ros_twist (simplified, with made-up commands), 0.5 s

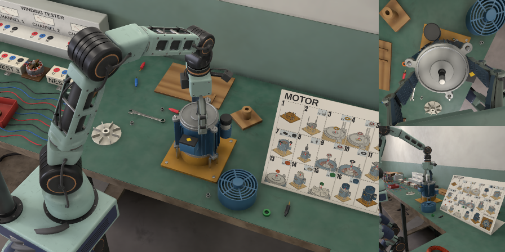R 444 -168 178, 0 0 -100, -78 -62 0, 118. Camera -557 -752 1358, 58 36 -73, 51 -86 -2

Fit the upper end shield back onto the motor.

twist: {linear: {x: 0.000, y: 0.000, z: 0.001}, angular: {x: 0.00, y: 0.00, z: 0.00}}
gripper: {position: 0.132}
